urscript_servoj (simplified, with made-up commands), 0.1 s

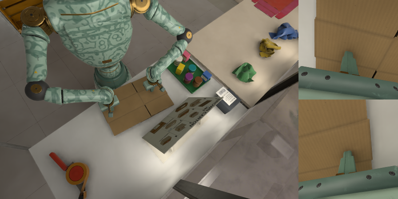R joints 82 19 -109 97 -133 81 51, 414 -60 786, 0 0 -100, 16 -99 0, 0. L joints 50 52 -75 117 -157 99 43, 365 228 782, 1 1 -100, 17 -99 0, 0. Torso joints 322. Base. Camera 804 7 1765, -35 17 -92, 34 94 5
right: servoj([1.4237, 0.3389, -1.9027, 1.6891, -2.3143, 1.4189, 0.8906])
right: rq_move(255)
left: servoj([0.8666, 0.9054, -1.3041, 2.0437, -2.7398, 1.7270, 0.7543])
left: rq_move(255)
set_torso([0.322])
set_base([0.000, 0.000, 0.0000])

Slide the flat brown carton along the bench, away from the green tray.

right: servoj([1.4252, 0.4505, -1.9091, 1.7325, -2.3163, 1.3902, 0.8723])
left: servoj([0.9071, 0.7811, -1.3287, 1.9763, -2.7631, 1.7700, 0.7530])
left: rq_move(254)
set_base([0.000, 0.000, -0.0003])
